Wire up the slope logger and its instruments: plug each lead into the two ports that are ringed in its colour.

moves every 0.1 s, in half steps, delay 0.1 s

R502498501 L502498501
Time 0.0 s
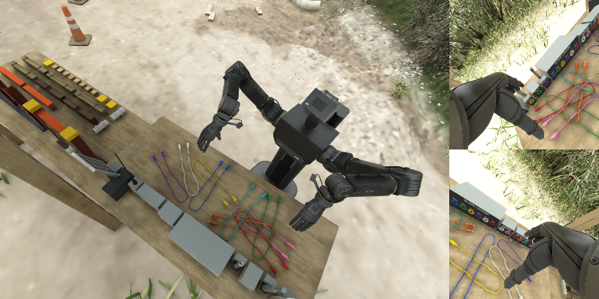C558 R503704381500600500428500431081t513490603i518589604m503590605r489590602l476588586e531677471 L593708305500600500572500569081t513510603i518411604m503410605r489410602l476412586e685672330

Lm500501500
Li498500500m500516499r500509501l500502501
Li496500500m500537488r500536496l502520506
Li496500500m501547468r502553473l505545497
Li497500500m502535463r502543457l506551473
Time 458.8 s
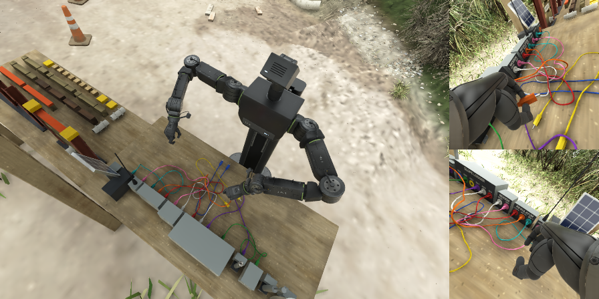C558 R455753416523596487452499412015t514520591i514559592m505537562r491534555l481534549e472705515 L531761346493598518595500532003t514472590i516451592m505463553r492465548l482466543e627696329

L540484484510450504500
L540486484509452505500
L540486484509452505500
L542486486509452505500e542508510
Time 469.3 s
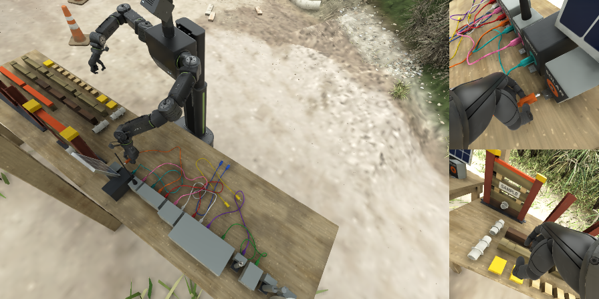C558 R315753543520597483438500422015t514520591i514559592m505537562r491534555l481534549e348705638 L385787398455589494419463546003t514472590i516451592m505463553r492465548l482466543e450708432

L493498481
L493500478
L493500481
L493498483
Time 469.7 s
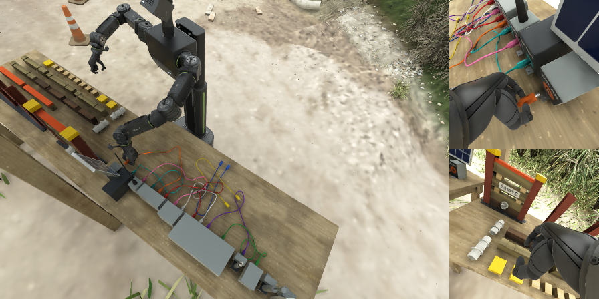C558 R315753543520597483438500422015t514520591i514559592m505537562r491534555l481534549e348705638 L383787395455589494420463546003t514472590i516451592m505463553r492465548l482466543e448709432

L495498488499500502500
L494498489
L496498489
L495498490
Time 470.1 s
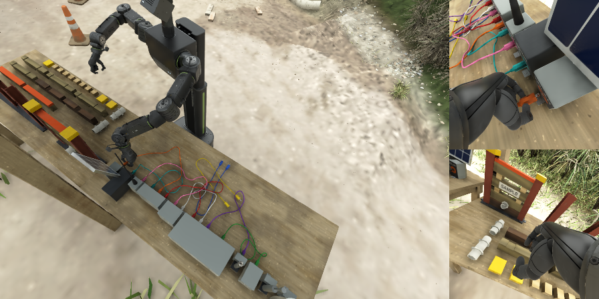C558 R315753543520597483438499422015t514520591i514559592m505537562r491534555l481534549e348705638 L382787393455589493420463546003t514472590i516451592m505463553r492465548l482466543e447709433

hold
hold
hold
hold
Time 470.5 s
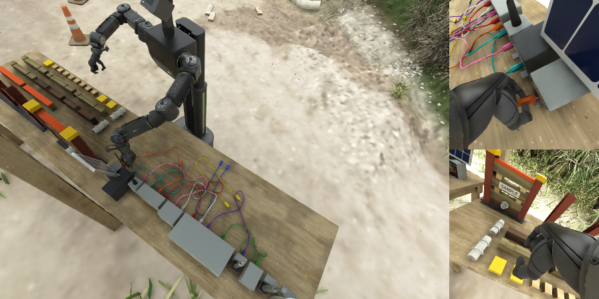C558 R315753543520596483438499422015t514520591i514559592m505537562r491534555l481534549e348705638 L381787392455589493420463546003t513472590i516451592m505463553r492465548l482466543e446710433

L498500496
L495498493
L494498492
L494498489
L492498488
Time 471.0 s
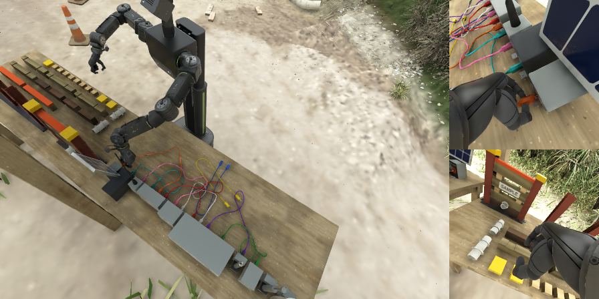C558 R315753543520597483438499422015t514520591i514559592m505537562r491534555l481534549e348705638 L381787392455589493420463546003t512472590i515451592m505463553r492465548l482466543e445710434

L491498486
L488498487
L488500487
hold
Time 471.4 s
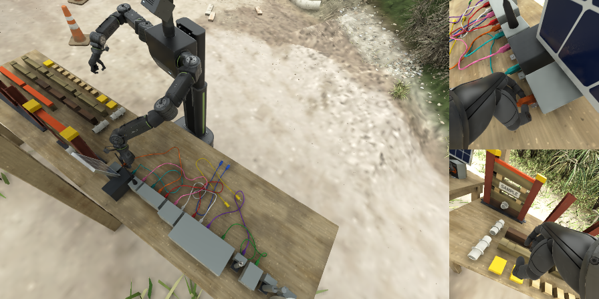C558 R315753543520597483438499422015t514520591i514559592m505537562r491534555l481534549e348705638 L380787390455589493420463546002t511472590i515451592m505463553r492465548l482466543e443711435

L492498491
hold
hold
R494516482498504499500 L498498496
R486534467498510499500 L504500501
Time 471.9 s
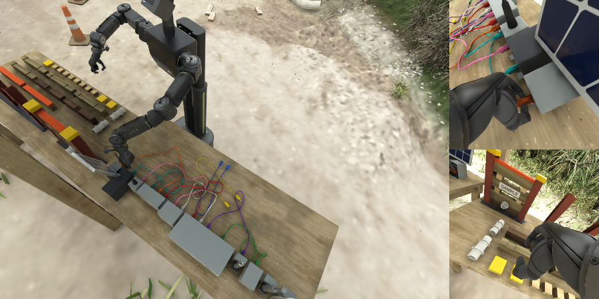C558 R315753543520596483438499422015t514520591i514559592m505537562r491534555l481534549e348704638 L380787390455589493419463546002t511472590i515451592m505463553r492465548l482466543e443711435

R476558445498520496500 L505500504
R471574430497526495500 L506500505
R467584421494530495500
R469586420494530495500 Lt504481489i504519487m500499499r500499499l500499500
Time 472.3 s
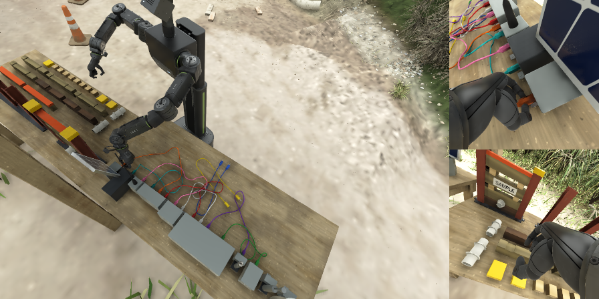C558 R311762535521596480430500429015t514520591i514559592m505537562r491534555l481534549e338702629 L380787391455589493420463546003t513472590i515451592m505463553r492465548l482466543e444711434

R474578427493528496500 Lt501493497i501508497m500499500
R477566438493524496500 L503498500t499500500i500500501m500501500r500501500l500501500
R484552452494518498500 Lt500501500i500499500m500501501r500501501l500501500
R488538465496514499500 Lt500501499i500498499
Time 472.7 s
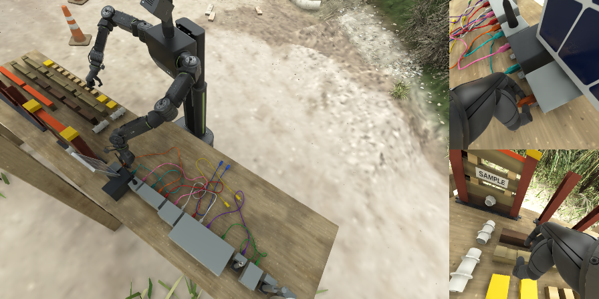C558 R306775523520594474420500440015t514520591i514559592m505537562r491534555l481534549e328702615 L380787391455589493420463546005t512474591i515450594m505463553r492465548l482466543e445710434

R494522479 Lt500502499i500498499
L502496501t500505500i499494499m500500501r500500501l500500501
L505482504t501505500i499494499m500500504r500500503l501501502
L508464509t501502500i499496499m500500505l501501504
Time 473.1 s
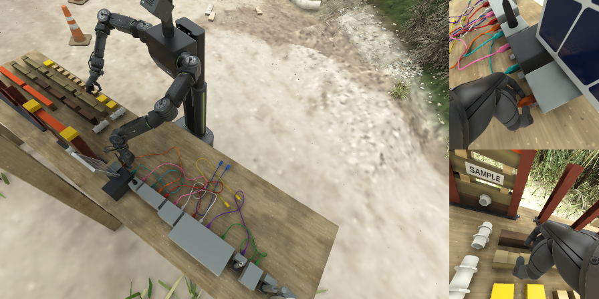C558 R305779520520594472418500443015t514520591i514559592m505537562r491534555l481534549e326703612 L380787391455589493420463546011t512478590i515445592m505463554r492466549l482466544e445710434

L517446523t502499500i500499500m500500505e529460485
L528432538t501501500i500498500m500500505r500500502e544450480
L542432549498508499500l500500501e559440477
Re495496493 L551438555498520496500r500500502l500500502e562434480
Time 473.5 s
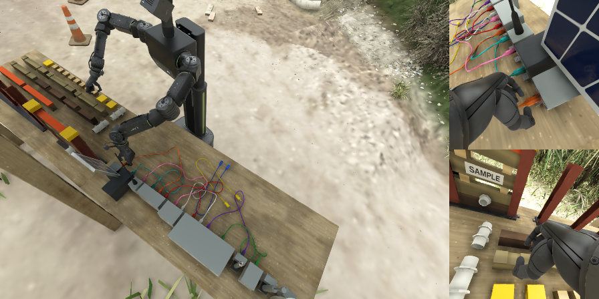C558 R305779520519594472418500443015t514520591i514559592m505537562r491534555l481534549e326703612 L382779394454589493420463547014t514479590i514442592m505464561r492466552l482467547e452703431

L555452550498532493500e566442485
L555464540497542492500r500500502e564450490
L555474532497548492500l500500501
L554478526495550490500
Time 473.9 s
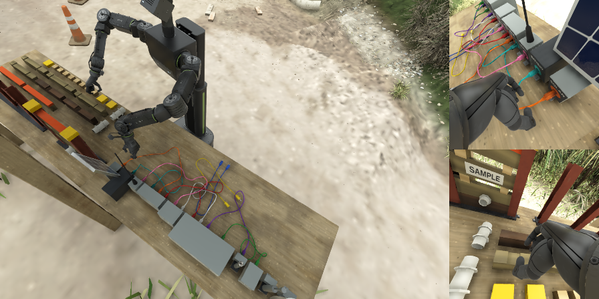C558 R305778520519594472418500443015t514520591i514559592m505537562r491534555l481534549e326702611 L390771402456590498428466560016t514480590i514441592m505464562r492466554l482467549e462694429

L556478524494552492500r500500501
L556478524494552492500
L557480523492552493500
L555480522492552493500
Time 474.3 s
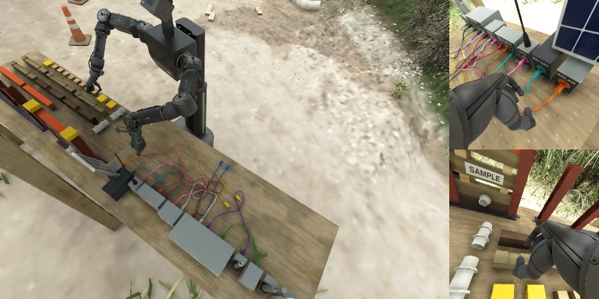C558 R305778520519594472418500443015t514520591i514559592m505537562r491534555l481534549e326702612 L399768406461592507446471579016t514480590i514441592m505464562r492466555l482468550e474692429

L554480520491552495500
L554482520491552495500
L553480522490550496500
L555482522490550496500
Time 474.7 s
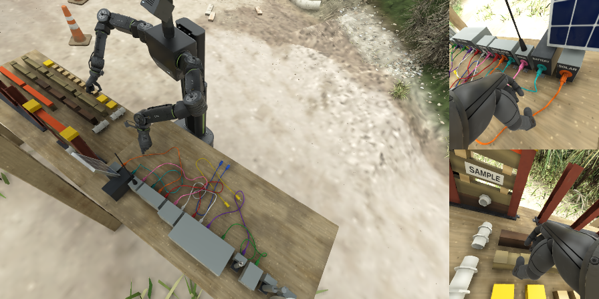C558 R305778520519594472418500443015t514520591i514559592m505537562r491534555l481534549e326702611 L407765409467593513470477593016t514480590i514441592m505464562r492466555l482467550e487691430

L554480523491550498500
L555482522490552499500
L554480523490552499500
L555480522490552499500e596532539
